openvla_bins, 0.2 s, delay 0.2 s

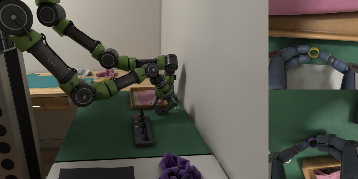R 150 119 1176, 2 94 33, -100 2 1, 17, tips 0 -19 129, 12 16 131, -12 15 130. L 215 39 1397, 5 94 33, -2 -33 94, 16, tips 0 20 129, 12 -15 131, -12 -13 131. Base. Camera 509, -2 -94 -33

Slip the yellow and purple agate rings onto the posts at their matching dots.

128 123 126 128 128 128 4 128 128 128 128 128 128 128 128 128 128 123 126 128 128 128 3 128 128 128 128 129 127 128 128 128 128 128 128
